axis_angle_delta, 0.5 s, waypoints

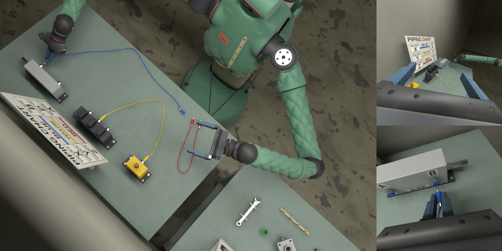R 769 -654 59, 68 -6 -73, -8 -100 0, 13. L 695 169 381, 36 -93 -7, -93 -36 -3, 110. Camera 1049 239 1634, -28 -9 -95, -63 77 11

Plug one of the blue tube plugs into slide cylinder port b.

right position: 1.2 0.0 -0.1; rotation: 0.16 -0.99 0.00 0.5; gripper: 0.0
left position: 0.0 0.0 0.0
